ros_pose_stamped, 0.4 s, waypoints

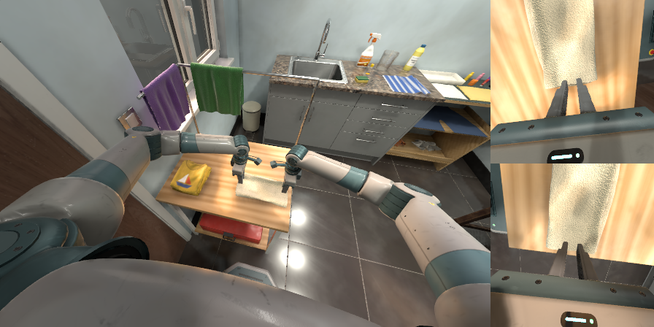R 582 -76 872, 0 0 -100, 100 0 0, 21. L 582 155 872, 0 0 -100, -100 0 0, 20. Base. Head 14 52. Camera 130 19 1619, 59 15 -79, 24 -97 0
right_pose: {position: {x: 0.5824, y: -0.0764, z: 0.8724}, orientation: {x: 0.707, y: 0.707, z: 0.001, w: 0.000}}
right_gripper: {position: 0.0207}
left_pose: {position: {x: 0.5824, y: 0.1547, z: 0.8716}, orientation: {x: -0.708, y: 0.706, z: -0.001, w: 0.000}}
left_gripper: {position: 0.0204}
base: {forward: 0.0000, left: 0.0000, turn_left: 0.000}
head: {pan: 0.246, tilt: 0.907}

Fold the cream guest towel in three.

right_pose: {position: {x: 0.5802, y: -0.0748, z: 0.8665}, orientation: {x: 0.707, y: 0.707, z: 0.002, w: -0.001}}
right_gripper: {position: 0.0177}
left_pose: {position: {x: 0.5792, y: 0.1518, z: 0.8665}, orientation: {x: -0.708, y: 0.706, z: -0.001, w: 0.000}}
left_gripper: {position: 0.0174}
head: {pan: 0.249, tilt: 0.907}
